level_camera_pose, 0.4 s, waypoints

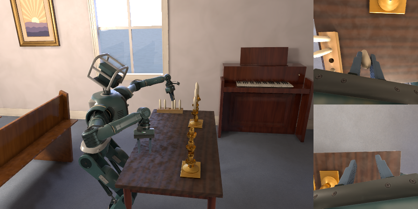R -88 698 1182, 0 95 -31, -100 -1 -2, 47. L 127 739 2163, 22 97 -11, -42 0 -91, 20. Base. Camera 930, -1 34 94, 100 3 0
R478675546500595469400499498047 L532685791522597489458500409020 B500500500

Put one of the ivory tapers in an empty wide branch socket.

R478675545 L536677753521597486447499415000
